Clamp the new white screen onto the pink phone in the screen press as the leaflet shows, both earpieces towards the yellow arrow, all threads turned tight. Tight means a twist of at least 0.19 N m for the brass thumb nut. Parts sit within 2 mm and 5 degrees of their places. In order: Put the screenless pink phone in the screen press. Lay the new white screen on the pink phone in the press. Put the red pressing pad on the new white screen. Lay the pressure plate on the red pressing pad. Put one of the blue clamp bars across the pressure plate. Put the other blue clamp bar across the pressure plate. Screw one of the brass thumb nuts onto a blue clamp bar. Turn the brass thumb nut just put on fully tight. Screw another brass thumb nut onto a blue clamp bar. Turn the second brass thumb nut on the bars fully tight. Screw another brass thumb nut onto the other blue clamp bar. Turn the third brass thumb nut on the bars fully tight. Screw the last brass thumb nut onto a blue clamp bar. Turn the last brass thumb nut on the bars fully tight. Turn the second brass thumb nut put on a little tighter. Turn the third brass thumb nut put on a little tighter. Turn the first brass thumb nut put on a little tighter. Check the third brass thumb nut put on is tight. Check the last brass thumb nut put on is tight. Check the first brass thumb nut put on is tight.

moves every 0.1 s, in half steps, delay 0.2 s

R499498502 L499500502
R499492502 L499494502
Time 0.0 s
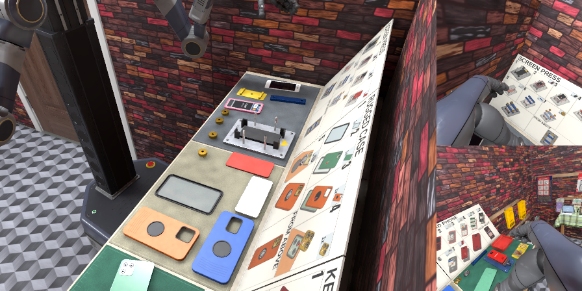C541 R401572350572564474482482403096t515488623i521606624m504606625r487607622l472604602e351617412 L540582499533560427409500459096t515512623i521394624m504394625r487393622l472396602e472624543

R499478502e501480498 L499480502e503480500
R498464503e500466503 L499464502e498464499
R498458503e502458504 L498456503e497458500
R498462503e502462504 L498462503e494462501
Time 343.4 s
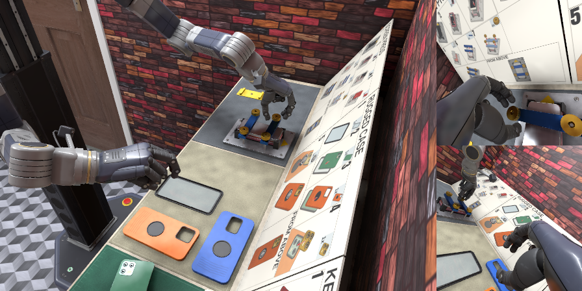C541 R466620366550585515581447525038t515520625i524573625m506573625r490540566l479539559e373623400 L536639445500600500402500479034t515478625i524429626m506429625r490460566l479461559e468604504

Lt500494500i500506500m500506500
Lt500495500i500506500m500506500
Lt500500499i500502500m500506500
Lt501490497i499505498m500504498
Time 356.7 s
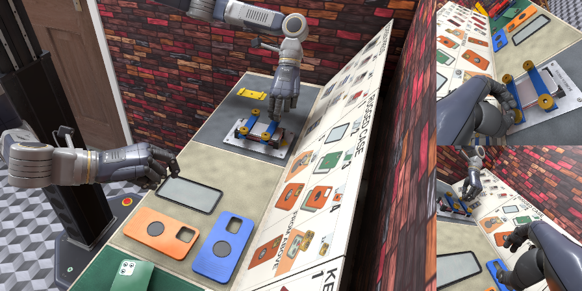C541 R466620366550585516581447525038t515520625i524573625m506573625r490540566l479539559e373622400 L536637444500600499531501595011t515458620i524433625m508431625r490459563l479461558e484581510

Lt501533505i499502500r500500502
Lt501535505r500500502
Lt501537504i500501500
L500500517t501539503r500501501
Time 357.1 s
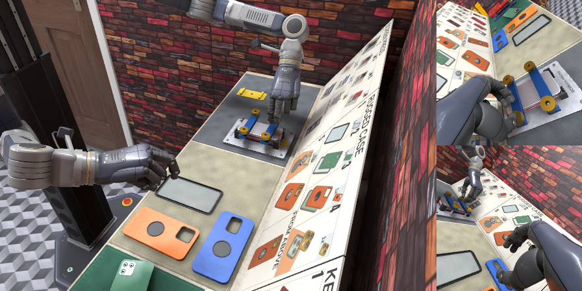C541 R466620366551585516581447524038t515520625i524573625m506573625r490540566l479539559e373622400 L536637443501600499531501595020t515463620i523428625m507428625r490459564l478461559e484581509

L501492520t502540503
L499494516t501527501
L496496502500494500500t499489500
L496508499502462501500t498478500
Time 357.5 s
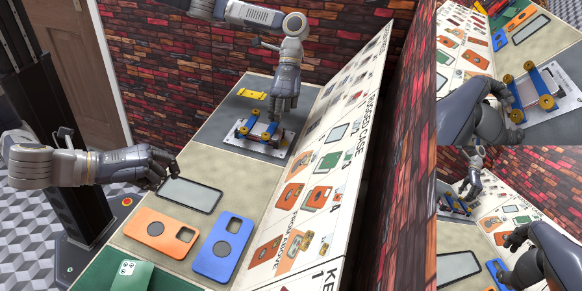C541 R466620366550585516581447525038t515520625i524573625m506573625r490540566l479539559e373622400 L536636445500600500531500595052t516496624i524428625m507428625r490460566l479461559e484580510

L497520498502426501500t499479500e456532550
L497514500500410500500t500489500e448530557
L496504502500408500500t500495500e451526546
L496500499500412500500e449546521
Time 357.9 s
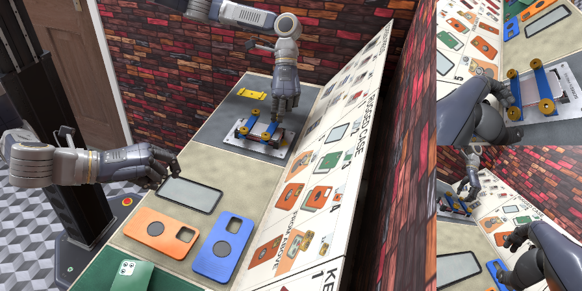C541 R466620366550585516581447525038t515520625i524573625m506573625r490540566l479539559e373622400 L536639445499600501494499600038t515481624i524428625m507428625r490460566l479461559e476585520

L496498495498412499500e450564494
L498498496501410498500
L498498499501408498500
L500498500500408500500
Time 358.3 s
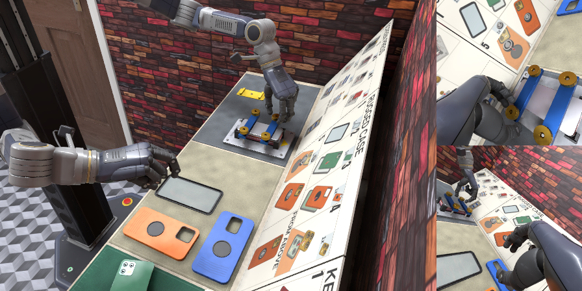C541 R466620367550585515581447525038t515520625i524573625m506573625r490540566l479539559e373623400 L536639445499600500439500579035t515478625i524428625m507428625r490460566l479461559e468594522

L499498502500408500500
L497500500503406500500
L497500500503410500500
L497500500503442500500
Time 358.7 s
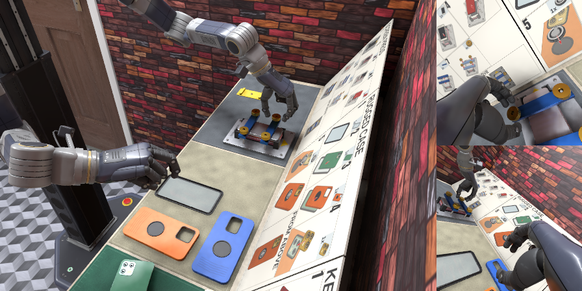C541 R466620367550585515581447525038t515520625i524573625m506573625r490540566l479539559e373623400 L536638445500600499401500514035t515478624i524428625m507428625r490460566l479461559e465604510

L497502500502478501500e514494483
hold
hold
hold
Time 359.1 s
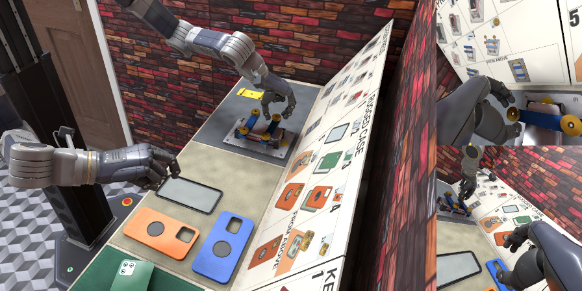C541 R466620366550585515581447525038t515520625i524573625m506573625r490540566l479539559e373622400 L536639445500600499402500479035t515478624i524428625m507428625r490460566l479461559e467604505

hold
Lt500495500i500505500m500505500
L497498500
Lt500495500i500505500m500505500
Lt500495500i500505500m500505500
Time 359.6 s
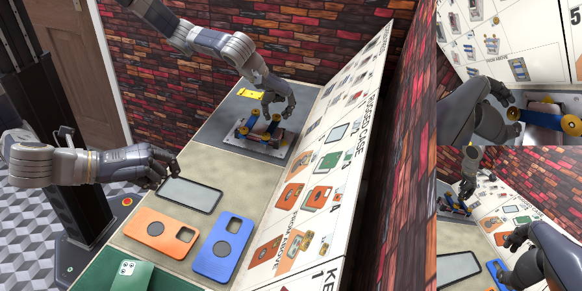C541 R466620366550585515581447525038t515520625i524573625m506573625r490540566l479539559e373622400 L536639445500600500402500479031t515476625i524431625m507430625r490460566l479461559e467604505

Lt500496500i500505500m500505500
Lt500495500i500505500m500505500
Lt500501500i500501500m500505500
Lt501488497i499506498m499505498r500500499l500500499
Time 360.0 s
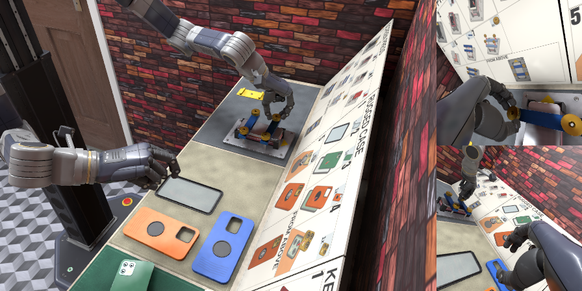C541 R466620366550585515581447525038t515520625i524573625m506573625r490540566l479539559e373622400 L536639445500600500402500479020t515472625i524436626m507437626r490460566l479461559e467604505

Lt502475491i498512496m499510495r500500497l500500497
Lt503471489i498514495m499512494l501500497
L497498500500516500500t502475491i498512496m500510495r500500497
L498498499500554500500i498513496m500511495r500500497l501499498
L498498499500582500500l501499498e482488558
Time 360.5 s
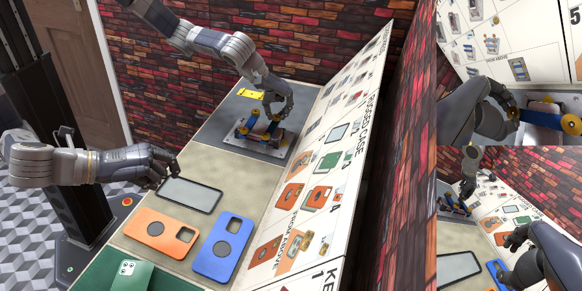C541 R466620366550585515581447525038t515520625i524573625m506573625r490540566l479539559e373622400 L536639445500600500401500484017t516470624i524437625m506438625r490460563l479461557e467604506

L498498499500592500500t500472489i498515495m499512495r500500497l500500498
L498498496498594499500t496469487i497518493m499512494r500500497l500500498
L495498494500594500500t494466485i497521492m500512494l500500498
L493498493500592500500m501510495r500499498l500499498
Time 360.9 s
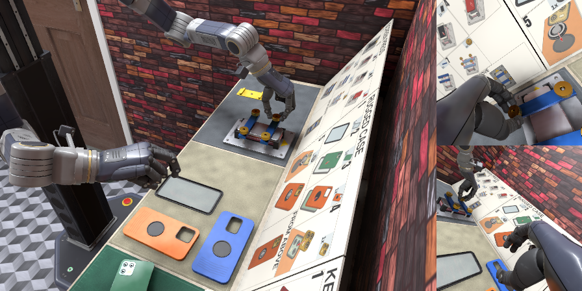C541 R466620367550585515581447525038t515520625i524573625m506573625r490540566l479539559e373622400 L537639446499600501408499539016t521469624i524435626m505441624r490460560l479460555e464602515

L493498493499592502500t495468485i497523491r500499498l500499498
L490498490499592502500t502468486i496526490m500507497
L482498490499594502500t510479492i496527490m499507497r500499499
L480500498500594503500t509485494i497520493m499510496l500499499
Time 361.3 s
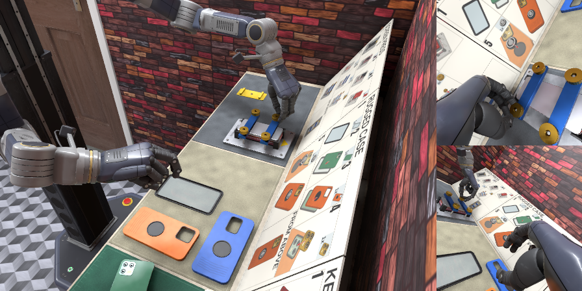C541 R467620367550585515581447525038t515520625i524573625m506573625r490540566l479539559e373622400 L539639445501600500460500592000t509451617i524437625m506446622r490459557l478459552e471591520

L482502505502596504500t510485493i497519493m499512494r499498499e561460445
L484502506502582504500t511483492m500513494e555460443
L487504508502544504500i496519493m500515493e530478465
Lm500516492
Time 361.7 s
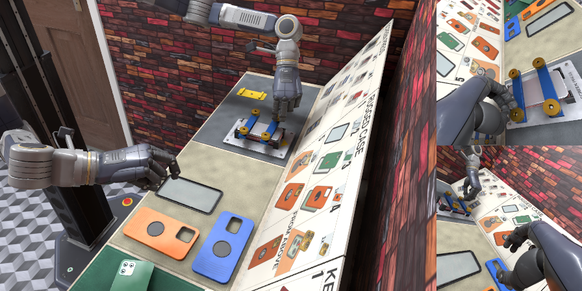C541 R466620366550585515581447524038t515520625i524573625m506573625r490540566l479539559e373623400 L537638443501600499525501597000t508448617i525442625m505443625r490458556l478458551e482584510

L496504517502502501500t508485493i496515494m497518491
Lt506488494i496510496m495517491
Lt505487493i496510496
L502506511t505489494i497508497m495516492l500500501
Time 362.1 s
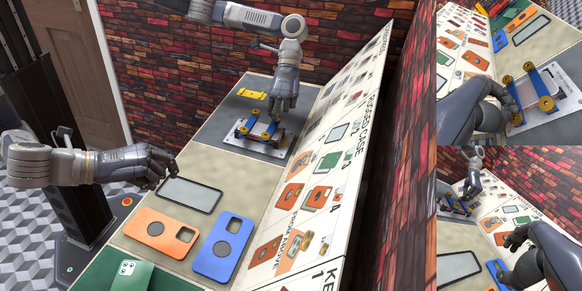C541 R465620366551585515581447525038t515520625i524573625m506573625r490540566l479539559e373623400 L536637444500600498531502595000t513447618i524450623m511442626r490458556l478458551e483583509

L505496511t504502500i499499499m495508495r500500503l501502502
L503490510t503522505i501488501m496495498r500501504l501502506
Lt502530506i502481501m498488499r500502509
L500496507503486500500t502528506i501483501m500487499l500501503
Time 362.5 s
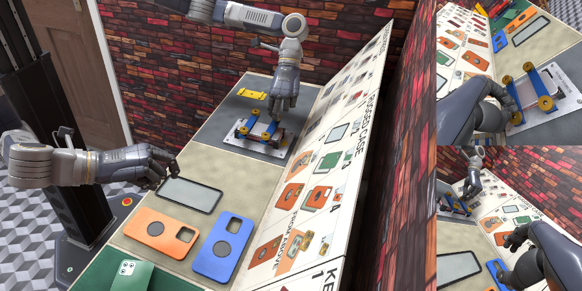C541 R466620366550585516581447525038t515520625i524573625m506573625r490540566l479539559e373623399 L536636444500600499531501595000t513450618i523446624m507441626r490458558l478460553e483583510

L498498503503450500500i500489501m500490501l500500502
L494498501502420501500l500500502
L494498501502410501500e449528552
L496498499500408500500
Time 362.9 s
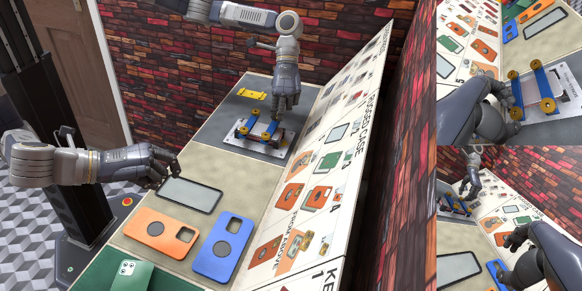C541 R466620367550585515581447525038t515520625i524573625m506573625r490540566l479539559e373623400 L536636445500600500497500600033t515477624i524429625m507428625r490460565l478460557e477587517

L497500498500410500500
L498500496500412500500l501501501e461544497
L500498497500410500500
L498498499498418499500
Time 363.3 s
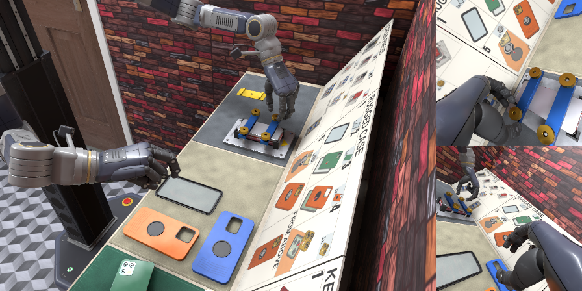C541 R466620367550585515581447525038t515520625i524573625m506573625r490540566l479539559e373623400 L536636445499600501435499576034t515478624i524429626m507428625r490460566l478460559e468594522

L497504500500454497500
L497512500
L499514502502498501500
L499510502
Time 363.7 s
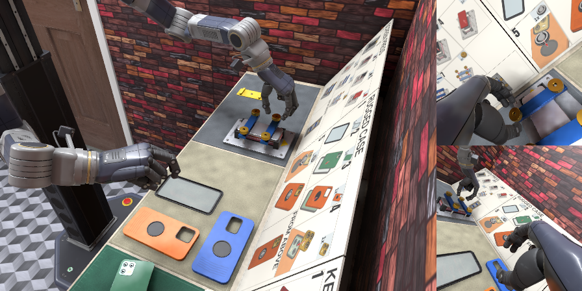C541 R466620366550585515581447525038t515520625i524573625m506573625r490540566l479539559e373622400 L536637445501600499412501547034t515478624i524429626m507428625r490460566l479461559e464600518

L497504500
hold
L497500500
hold
hold
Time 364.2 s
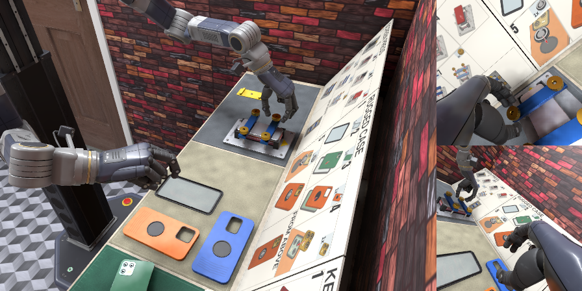C541 R466620366550585515581447525038t515520625i524573625m506573625r490540566l479539559e373622400 L536639445500600500412500547034t515478624i524429626m507428625r490460566l479461559e464600518

L498500499500466500500
L500502500500436500500
L500500497500452500500
L498498499501482498500
hold
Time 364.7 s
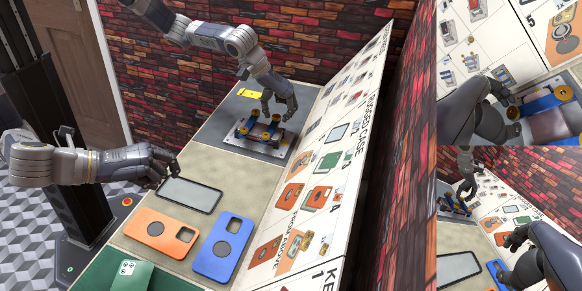C541 R466620366550585515581447525038t515520625i524573625m506573625r490540566l479539559e373622400 L536639445500600500402500519034t515478624i524429626m507428625r490460566l479461559e464603512

hold
hold
hold
Lt500495500i500505500m500505500
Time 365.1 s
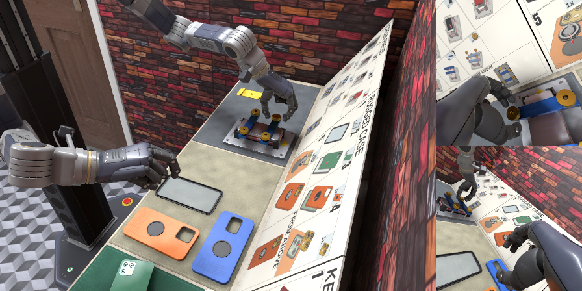C541 R466620367550585515581447525038t515520625i524573625m506573625r490540566l479539559e373622400 L537639445500600500402500517034t515478624i524429626m507428625r490460566l479461559e464604512

hold
Lt500495500i500506500m500505500
Lt500496500i500506500m500505500
Lt500496500i500506500m500505500
Lt500501500i500506500m500505500
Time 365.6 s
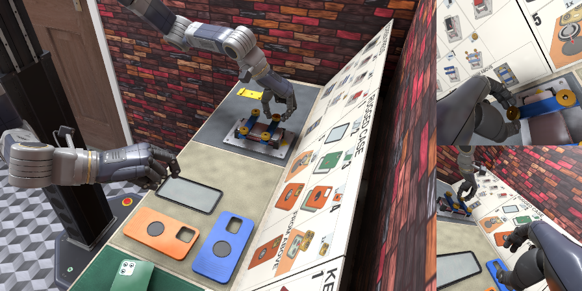C541 R466620366550585515581447525038t515520625i524573625m506573625r490540566l479539559e373622400 L537639445500600500402500518025t515473624i524434626m507433625r490460566l479461559e464604512

Li500501500m500505500
Lt500493498i499505498m499503498
Lt502478493i498510496m499508496r500500498l500500498
Lt503468488i497517494m499513493r500500497
L497498500500522500500t503475491i498513495m500511495l501500497e503490517
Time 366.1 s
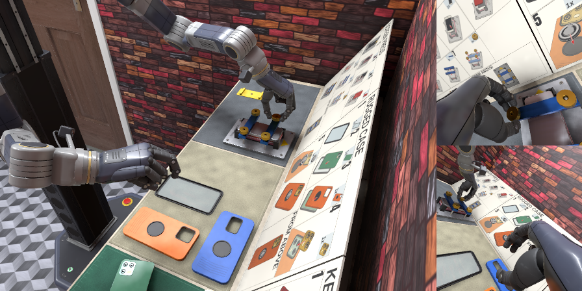C541 R466620366550585515581447525038t515520625i524573625m506573625r490540566l479539559e373622400 L537639445500600500402500518019t515472624i524438625m506438625r490460566l479461559e464604512

L498498499500564500500t503476492r500500497l501499497
L498498499500592500500i497513495r500500497
L496498499499596502500t500475491i497514495l500500498
L497498498499580502500t497471489i496518494m499511495r500500497l500500498
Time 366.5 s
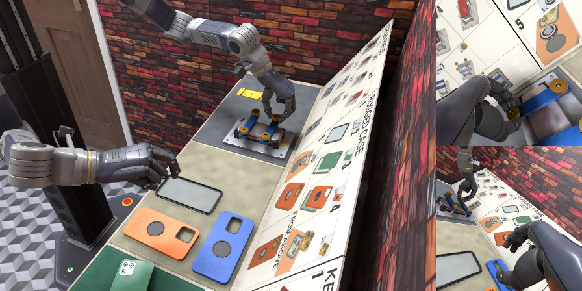C541 R466620367550585515581447525038t515520625i524573625m506573625r490540566l479539559e373623400 L537639445500600501412500547017t519470624i525438625m506439624r490460562l479460556e464601516

L495498497498546499500t493469486i496521492m499512494l500500498
Lt490469486i496522492m500511495r500499497l500499498e505490503
Lt489469486l500499498
Lt490470486i498519492m500513494r500499498
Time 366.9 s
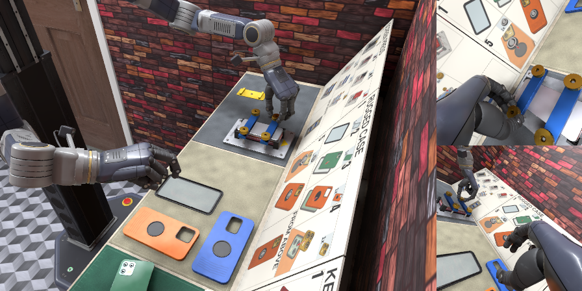C541 R466620366550585515581447525038t515520625i524573625m506573625r490540566l479539559e373622400 L536639445500600500442500582014t524468624i522438625m505440624r490460559l478460553e468594521

Lt496480493i499512496m500509496
Lt498495499i500503499m500503499r500500501l500500501
L499498502t501501500i500499500m500499500
Lt500502500i499497500m500498500
Lt499503500i499497500m500497500
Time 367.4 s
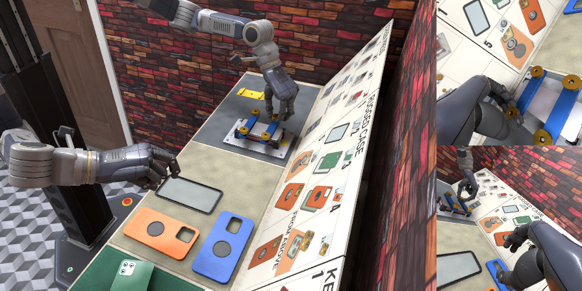C541 R466620366550585515581447525038t515520625i524573625m506573625r490540566l479539559e373622400 L537639445500600500442500582016t524469624i523438626m505439625r490459558l478459552e468593521

Lt498505500i499495500m500495500r500501501l500501501
Lt494509500i500491499m501490500r500500503l501502503
Lt493507500i501493499r500500504
Lt494504500i501496500r500500504l501501503
